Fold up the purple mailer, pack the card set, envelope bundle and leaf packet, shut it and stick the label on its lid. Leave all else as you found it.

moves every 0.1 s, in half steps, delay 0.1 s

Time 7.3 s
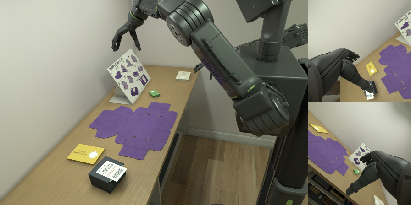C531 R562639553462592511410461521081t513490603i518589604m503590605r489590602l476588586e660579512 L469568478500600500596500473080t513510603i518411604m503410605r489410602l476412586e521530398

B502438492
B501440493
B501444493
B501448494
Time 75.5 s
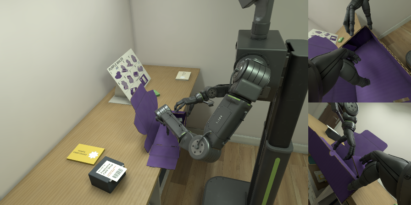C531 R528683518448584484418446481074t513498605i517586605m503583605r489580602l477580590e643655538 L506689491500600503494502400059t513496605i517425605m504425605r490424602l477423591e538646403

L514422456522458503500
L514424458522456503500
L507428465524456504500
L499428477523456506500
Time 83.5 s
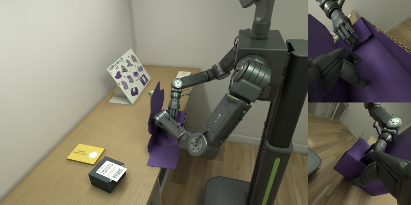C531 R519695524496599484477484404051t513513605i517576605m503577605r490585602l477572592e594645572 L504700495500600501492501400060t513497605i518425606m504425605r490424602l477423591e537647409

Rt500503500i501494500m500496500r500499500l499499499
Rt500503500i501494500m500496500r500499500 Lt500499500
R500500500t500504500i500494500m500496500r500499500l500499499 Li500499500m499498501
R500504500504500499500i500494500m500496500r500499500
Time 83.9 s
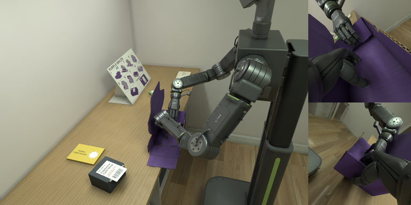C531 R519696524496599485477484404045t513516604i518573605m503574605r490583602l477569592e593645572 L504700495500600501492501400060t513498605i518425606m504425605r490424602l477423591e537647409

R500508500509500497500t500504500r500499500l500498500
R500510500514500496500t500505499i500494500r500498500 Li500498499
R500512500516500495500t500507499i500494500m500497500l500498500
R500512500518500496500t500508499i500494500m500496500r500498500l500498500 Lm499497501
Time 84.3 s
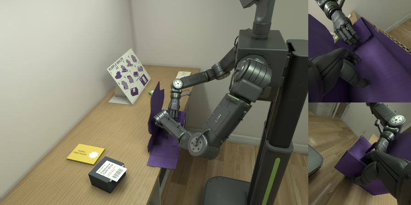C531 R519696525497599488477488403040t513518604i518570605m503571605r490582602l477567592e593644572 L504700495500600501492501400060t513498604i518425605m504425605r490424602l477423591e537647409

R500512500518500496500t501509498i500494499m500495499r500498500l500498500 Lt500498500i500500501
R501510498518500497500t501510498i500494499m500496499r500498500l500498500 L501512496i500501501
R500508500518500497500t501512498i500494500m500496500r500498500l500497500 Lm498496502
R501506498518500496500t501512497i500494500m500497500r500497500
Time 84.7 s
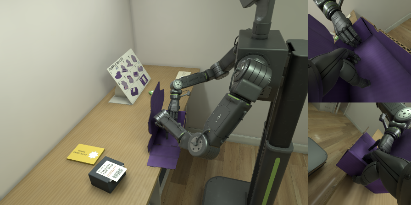C531 R519698525500600498477498403031t513522603i518564605m503566605r490580602l477565592e591644572 L504700495500600501492501400061t513498604i518423605m504425605r490424602l477423591e537647409

R501504498518500496500t501513497i500494500m500496500l500498500 Lt500497500
R499504497514500496500t501514496i500493499m500496499r500497500l500497500 Li500502500
R500504500t501515496r500497500 Lm499495502
Rt502517495i500492499r500497500
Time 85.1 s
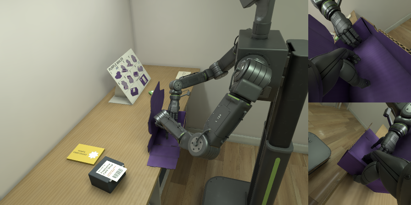C531 R519698526501600507477508403026t513524603i518562605m503563605r490577602l477562592e589643572 L505700495500600501492501400061t512498604i518424605m503426605r490424602l477423591e538647409

R501504503500500500500t502518494i499491498m500496499r500497500 Lt500496501
R501504504498500499500t502520493i499490498r500497500l500499500 Lm499495502
Rt502520493m500495499r500497500 Lt501496501
R501504504496500501500t502521492i500489498r500496500 Li500499500m498494502
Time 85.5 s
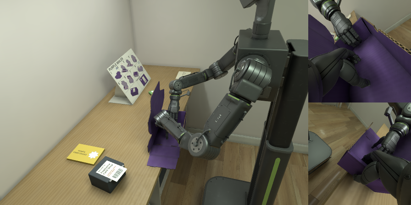C531 R519698526502600508477508403025t513525603i517562605m503563604r490573602l477560592e589643572 L505700495500600501492501400060t512497604i518425605m503425605r490424602l477423591e538647409

R501504504t502522492i500488498m500494499
R501504504496500501500t503522491i500487497m500493499r500496500l500499500
Rt503523491i500486497r500496500
R501504503496500501500t503524490i500484496m500491498r500496500 Lt501497500m499494501
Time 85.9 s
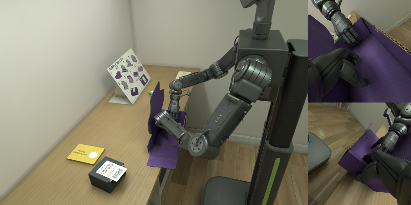C531 R519698526501600506477506403023t513527603i517562605m503563605r490568602l477559592e590643572 L505700495500600501492501400060t512497605i518424605m503425605r490424602l477423591e538647409

Rr500496500l500499500
R501504503496500501500t503526488i499483495m501490497r500496500
Ri499482495r500496500l500499500
R502504501497500501500t503527487m501490497r500496499
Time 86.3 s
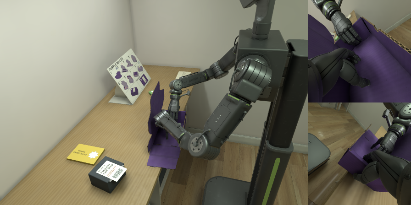C531 R520698527501600504477504403022t513528603i518561605m503562605r490563602l477559592e590643572 L504700495500600501492501400060t512497605i518424605m503425605r490424602l477423591e538647409

R500504500496500501500t504527486i500482495m500490497r500496499 Lm498494501
R501502498t504528486i500483495r500496499l500499500
R499500497494500500500t504528486i500483495m500492498r500497500l500498500 Lm498493501
R499500496493500502500t504529485i499484495m500492498r500497500
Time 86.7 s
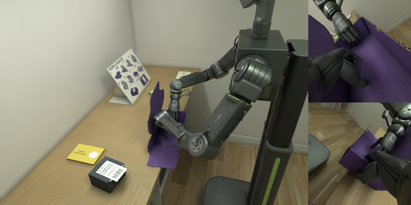C531 R520699527500600502477502403013t514531602i518556604m504557604r490558601l477558592e591643573 L505700495500600501492501400060t512498604i518424605m503425605r490424602l477423591e538647409

R500500494493500502500t504530484i499484495m500493498l499497500
Rt504530483i499485495m500494498r500497500
Rt504529482i500484494m500494498r500497500l500497500 Lm499492502
Rt505530481i500483493m500493498r500497500 Lt502495500
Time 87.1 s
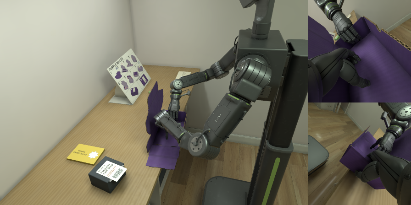C531 R520699528500600499477499403004t514535602i517551604m503552603r490555601l477555592e592644573 L504700495500600501492501400060t512498604i518425605m502425605r490424602l477423591e537647409

Rt505531480r500497499l500498500 Lm500492502
R500500494t505532479i498483492r500497499
Rt505533478i497482492
R501500498500500500500t505534477m501493497
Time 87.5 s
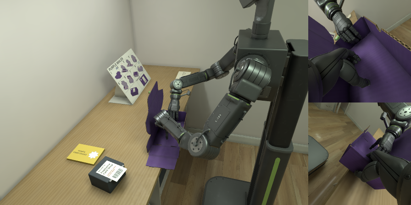C531 R520698528499600499477499403004t514535602i521550604m503551604r490552601l477552592e592644573 L504700495499600501492501400060t513497604i518424605m503425605r490424602l477423591e538647408

Rt505534476i494482491r500498500 Lm500492502
R503500499 Lt501497501
Lm500492501
Rt505533477i501482492r500496499l501497499
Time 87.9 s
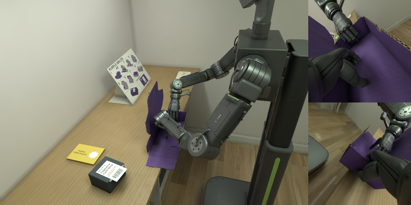C531 R520698528499600499477499403003t514535602i515551604m504552604r490552601l476552592e592643573 L504700495499600501492501400059t513496604i518424605m503424605r490424602l477423591e538647408

hold
R500500500
Lt501498500m500492501
hold
Lt500499500
Lm500492501
R500500500500500500500r501495498l500499500
hold
Lt500499500
Lt500501500
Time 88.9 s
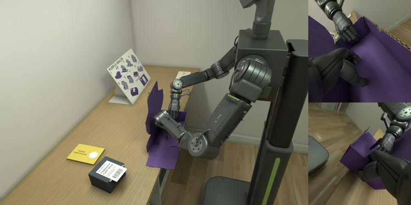C531 R520698528500600499478499402003t513536602i514551604m504552604r490552601l476552592e592643573 L504700495499600501492501400059t513496605i518424605m503424605r490424602l477423591e538647409

R501500498t503521489i502488496m500495498r500497499l500499500
R497500495502502501500t500504499i501498500m500499500r500499500l500499500
R498502493503502499500t500499500i499501500m500501500r500501500l500501500
R498502493t500499500i499501500m500502500r500502500l500502500
Rt500500499i499502500m500503500r500503500l500503500
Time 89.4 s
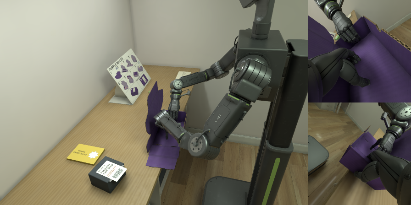C531 R520698527500600499477499403008t513532603i514552604m504553604r490552601l476552592e592643573 L504700495499600501492501400059t513496605i518424605m503424605r490424602l477423591e538647408

Rt500500499i499503500m500503500r500503500l500503500 Lm501492501
Rt500498499i499503500m500503500r500503500l500504500 Lt499501500
Ri500501500m500501500r500501500 Lt499502500
Ri500499500m500499500
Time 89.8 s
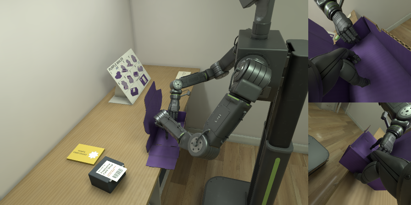C531 R520699527500600500477500403014t513529602i513555604m504556604r490556601l476556592e591644573 L504700495499600501492501400059t513496605i518424605m503424605r490424602l477423591e538647409

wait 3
Rt500501500
R499500502 Lt499503500
Rt500502499
Lm500491501
Lt498503499
hold
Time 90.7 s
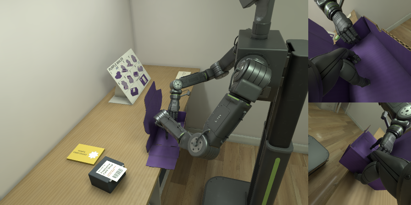C531 R520699527500600500477500403012t513530601i514554604m503555604r490556601l476557592e591644573 L504700495499600501492501400059t513496605i518424605m503425605r490424602l477423591e538647409

hold
R502454501t500499500i500501500m500501500r500501500l500502500
R501412503t500494502i502503501m500502501r500502500l500503500e497468535
R502390513t500492503i502504501m500503501r500503501e493448554
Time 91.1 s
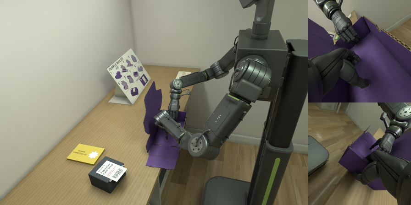C531 R520696527500600500477500403013t513529601i514554604m503555604r490556601l476559592e591643573 L504700495499600501492501400060t512497604i518424605m503424605r490424602l477423591e538647408

R505406525t499493503i502503501e494444557
R505450529t499495501i502502500
R505488525m500501500l501501500 Lt499503500
R503508516
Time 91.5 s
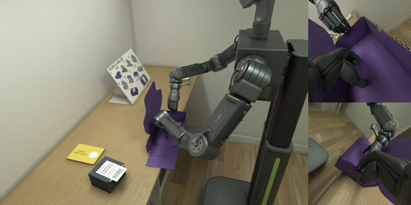C531 R520682530500600500477500403025t513521604i517558605m503558605r490559602l476560592e591636581 L504700495499600501492501400060t512497604i518424605m503424605r490424602l477423591e538647408

R501510509m500499500 Lt499502501
Ri501500500
Rm500497500
Ri501499500m500496500 Lt500501500m501492501
hold
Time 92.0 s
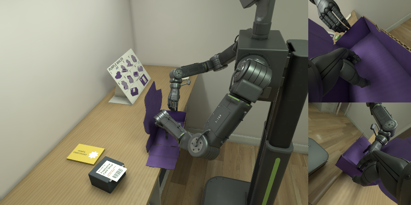C531 R520682531500600499477499403028t512520604i518559605m504561605r490559602l477561592e591635582 L504700495499600501492501400061t512498605i518424605m503424605r490424602l477423591e537647409

R500500513501504498500
R498480527497510497500m499495499 Lm501493501
R494468542491518495500m499494499
R488462555484528492500m500491498 Lt500500499
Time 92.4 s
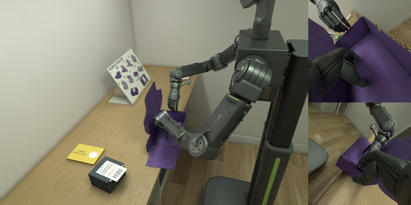C531 R520682532500600499476499403029t512520604i518560605m504564607r490559602l477561592e592635582 L504700495499600501492501400061t512498605i518424605m503423605r490424602l477423591e537647409

R485466558478536491500i499500500m501500500
R482470561477540488500
R478472560477540488500m500503500
R476474561477540488500 Lt500498501m500493502
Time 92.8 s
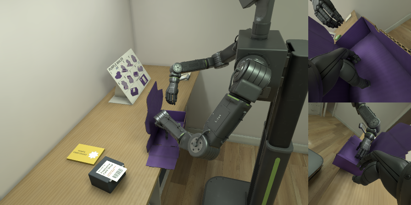C531 R518676541504599488459491409025t512520604i518559605m504557605r490559602l477561592e595632585 L504700495499600501492501400062t512499604i517424605m504424605r490424602l477423591e538647408

R467476556477540488500
R453480552477540488500
R438484547477542488500 Lt501497500
R426488541477542486500
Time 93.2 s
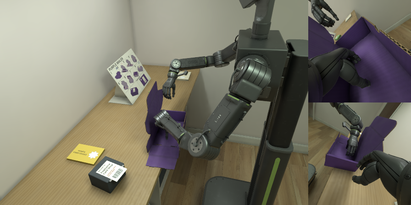C531 R513672550506596474439483422026t512520604i517559605m503559605r490559602l477561592e596631587 L504700495499600501492501400062t512499605i518424605m503424605r490424602l477423591e538647408

R423492529481538487500
R427494510484532491500 Lt501496500
R446496484487526494500
R473496460492518497500
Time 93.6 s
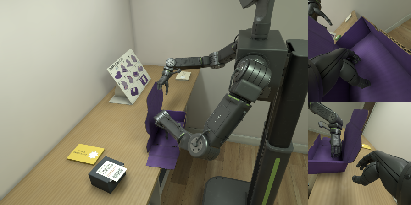C531 R501670555506592461423479439026t512520604i517559605m503559605r490559602l477561592e588632583 L504700495499600501492501400062t512499604i518424605m504424605r490424602l477423591e538647408

R512498449496516501500
R551500454499516504500e570508519 Lt501496501
R576504460495520509500e601506527
R586506457493520515500 Lt501496501
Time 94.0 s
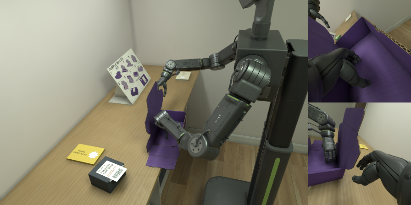C531 R500670548503591458417478448026t512520604i517559605m503559605r490559602l477561592e591634583 L504700495499600502492502400061t513498604i518424605m504424605r490424602l477423591e538647408

R579506446489522520500
R560502431486522525500i501500500
R537492420484524529500 Lt501495500m500493501
R509482415486526529500
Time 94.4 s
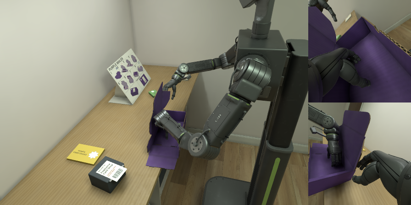C531 R512671541489588455414468460026t512520604i517559605m503559605r490559602l477561592e608635586 L504700495499600501492501400061t512498605i518424605m504424605r490424602l477423591e538647408

R484472415489528528500
R464468419492530525500 Lt501495500
R450468429493532521500
R440472438495532515500 Lm500494501
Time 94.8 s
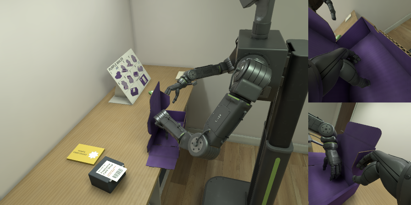C531 R511667527469582452415453475025t512520604i518557605m503559605r490559602l477561592e614641580 L504700495499600501492501400061t512498604i518424605m503424605r490424602l477423591e538647408

R437480450497528509500m500501501 Lt501495500
R433492461499522504500m500502501
R438500471501516503500m500503501
R449502481502512501500m500503501
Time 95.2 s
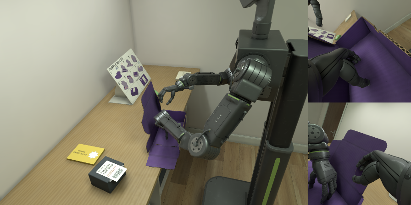C531 R502663519456578456416447489025t512520604i518559605m503557605r490559602l477561592e610653564 L504700495499600501492501400060t512497604i518424605m503423605r490424602l477423591e538647408

R466502489m500503501 Lt501496501
Rm500501500r500502500 Lm500495502
Rm500499500
hold
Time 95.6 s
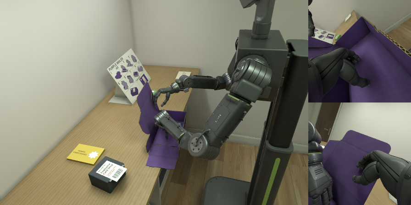C531 R495664516454579459415447493027t512520604i518559605m503560606r490557602l477561592e605656557 L504700495499600501492501400060t512497605i518424605m503423605r490424602l477423591e538647409

Rr499504501 Lm500495501
hold
hold
R524498516499492497500r500504501 Lm500496501
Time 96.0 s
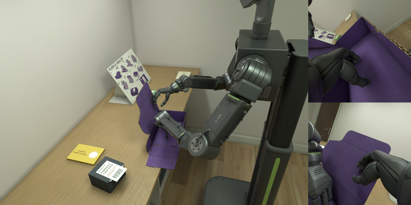C531 R495664516454579459415447494026t512520604i518559605m503559606r489557602l477561592e604656556 L504700495499600501492501400060t512497605i518424605m503424605r490424602l477423591e538647409

R550498533500484494500r500505501
R570498550501476490500
R575502560502472486500e540430616 Lt501497500
R571502566508472484500r500500499
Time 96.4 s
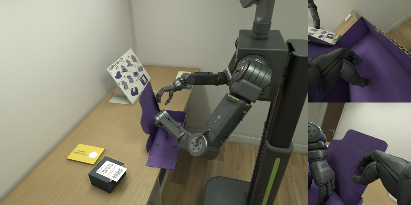C531 R502663521460580456415450486026t512520604i518559605m503558606r489562603l477561592e608652565 L504700495499600501492501400060t513497605i518424605m503424605r490424602l477423591e537647409

R568504562513472481500t500499500i500501500m500502499l500501500 L503510497
R563504550521476480500r500499499 L501486492501500498500m500496502
R559506532528480478500t500497500i500503500m500503500r500501500l500503500 L498462480503500499500t501498500m500498501r500501500
R552516500535484476500t500494500i500505500m500505500r500504500l499505500 L491450451509498499500t500495500i500503500m500502500
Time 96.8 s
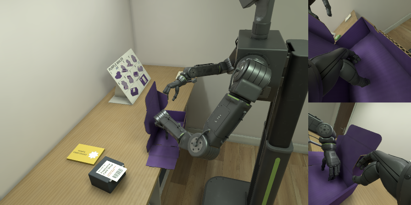C531 R513664530474587458413460471028t512519604i518560605m503560605r489561602l477562592e613640581 L504700494500600501492501400059t513495605i518424605m503422606r490424602l477423591e538647408

R544526470541488478500t500497500i500503500m500503500r500502500l499503500 L481448416515496499500t500491500i500506500m500506499r500501500l500501500
R537536447543490478500t500493500i500507500m500507500r500507500l500507500 L473460384521494499500t500483499i500510500m500508499
R528542435543494478500t500497500i500503500m500503500r500502500l500502500 L465468369526494498500t500504500i500499500m500501500r500501500l500501500
R521548431540494480500t500493500i500507500m500508500r500507500l500506500 L458476366528494499500m500499500l500501501
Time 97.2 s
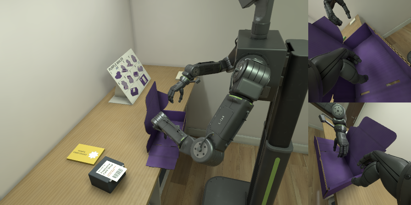C531 R520669527488596476412478458040t512513604i518566605m503566605r489566602l477569592e612638583 L501692482500600509494509401041t513483604i517432605m503428605r490425602l477424591e539644397

R512552430537496483500t500498500i500502500m500502500r500502500l500501500 L449482367528492499500l500500501
R498562430530496487500t500493500i500506500m500506500r500507500l501504500 L439490371525492500500
R483572429525496489500t500493500i500506500m500506500r500506500l500506499 L432496374523490501500
R465582427 L424502385521490501500
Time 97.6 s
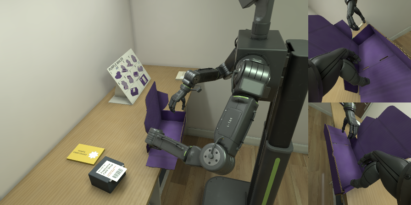C531 R522678517498600495412496453052t512507604i518571605m503572605r489572602l477573592e604646574 L493690462501597524498524403055t513494605i518426605m503426605r490425602l477426592e544638383

R454590428 L417508399519488500500
R455588439r500501500 L410518435516488501500
R464584455 L406526478515490501500
R481574475 L431532532510492501500
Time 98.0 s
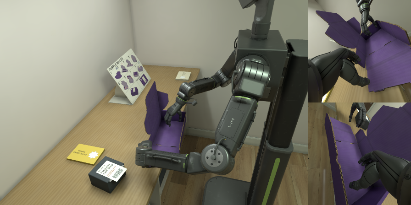C531 R515692506501600500412501452060t512503604i518575605m503576605r489576602l477578591e596652562 L479692447499594534504534406056t513495605i518426605m503426605r490425602l477426592e544637382

R493562489 L460532569
R501542498 L488522568
L500510544499498502500
hold
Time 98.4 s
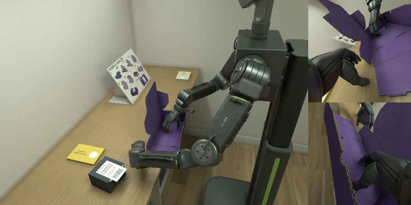C531 R513700503499600500412499452060t512503604i518575605m503575605r489576602l477578591e595654557 L472696455498593537506538408056t513495605i518426605m503426605r490425602l477426592e538641394

Rt501500500i499501500
Rm501500501
Rt502500501
L522502497
L563504493498498499500
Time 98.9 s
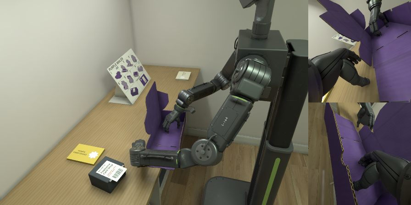C531 R513700503499600500412499452060t512503604i518575605m503575605r489576602l477578591e595654557 L472696456497593537507538408056t513495605i518426605m503426605r490425602l477426592e538642395

Rm501501501 L598504497494498500500
L614502512488498498500e566490427
Rt502501500i500502500 L609498534484496499500t500501500e547482440
L599496558478492497500
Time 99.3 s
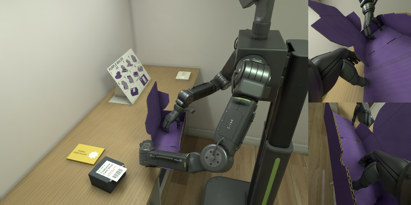C531 R513700503499600500412500452060t512503605i517575605m503575605r489576602l477578591e594654557 L484697456496594534508535407056t513495605i517426605m503426605r490425602l477426592e546642386

Rm500502502 L583494574480488498500
L568494588484484497500i501500500
Rt503501500 L543494592491480497500
Ri500499500 L515496594494478498500
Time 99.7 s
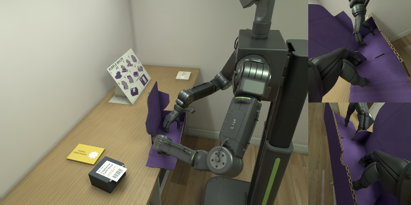C531 R513700503499600500412499452061t512502604i517576605m503575605r489576602l477578591e595654557 L498697465496597523514523404056t513495605i517426605m503427605r490425602l477426592e550640382

L495498580498478499500
Rt503502501 L484500560498482499500
L489498534500488500500l499497499
L499494510
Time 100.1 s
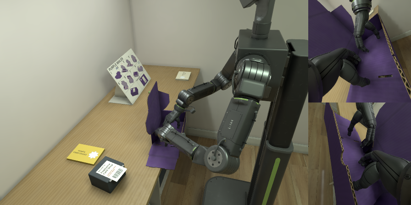C531 R513700503499600500412499452060t512503604i517576605m504575605r489576602l477578591e595654557 L499697478495598520525521405056t513495605i518426605m503426605r490426602l478427592e549645389

Rm500503501 L519478481500500500500l498496499
L542456449500504500500
Rt503502500 L559438418502506501500l498496499
L564432397504506501500l499497499
